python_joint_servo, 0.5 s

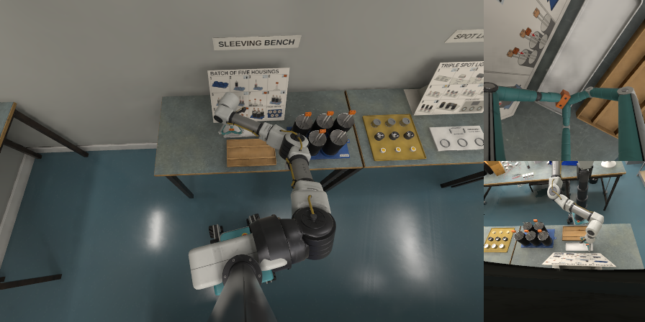R joints 57 20 -73 70 59 -84 -122, 651 -112 7, 0 0 -100, -98 19 0, 8, tips 0 -12 163, 5 8 164, -7 8 164. Torso joints 440. Base. Camera 37 -18 1159, 35 -9 -93, -24 -97 0
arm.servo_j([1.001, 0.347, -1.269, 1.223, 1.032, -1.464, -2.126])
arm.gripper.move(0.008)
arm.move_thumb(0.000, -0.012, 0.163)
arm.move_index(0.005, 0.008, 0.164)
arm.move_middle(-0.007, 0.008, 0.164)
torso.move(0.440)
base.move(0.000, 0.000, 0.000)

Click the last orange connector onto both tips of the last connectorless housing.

arm.servo_j([0.971, 0.706, -1.175, 1.682, 1.153, -1.614, -2.069])
arm.gripper.move(0.000)
arm.move_thumb(0.000, 0.002, 0.155)
arm.move_index(-0.009, -0.006, 0.153)
arm.move_middle(0.008, -0.004, 0.153)
